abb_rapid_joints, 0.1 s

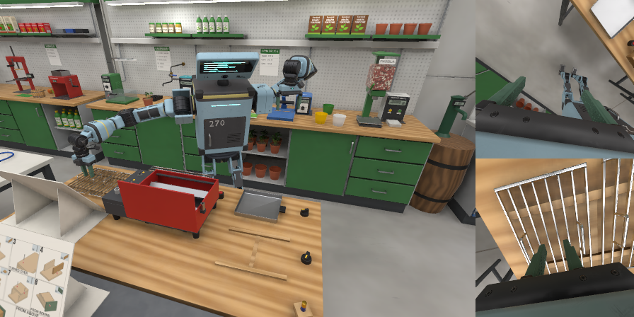R joints 142 111 -126 64 -101 83 -12, 170 -799 909, 0 0 -100, 49 87 0, 34. L joints 8 122 39 122 -47 95 -133, 298 314 1258, 0 0 -100, 0 -100 0, 110. Torso joints 487. Base. Camera 1495 -262 1615, -86 21 -46, 24 97 0
T_ROB_R: MoveAbsJ [141.8,110.7,-126.5,64.0,-100.7,83.4,-12.4], vmax, fine, tool0;
T_ROB_R: g_MoveTo 33.6;
T_ROB_L: MoveAbsJ [8.0,122.4,38.9,122.0,-46.9,95.0,-132.6], vmax, fine, tool0;
T_ROB_L: g_MoveTo 110.0;
Set_torso [487.2];
Set_base [0.0,0.0,0.0];

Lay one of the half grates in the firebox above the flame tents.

T_ROB_R: MoveAbsJ [143.6,110.4,-130.6,62.1,-99.6,81.2,-13.2], vmax, fine, tool0;
Set_base [0.1,0.1,0.0];
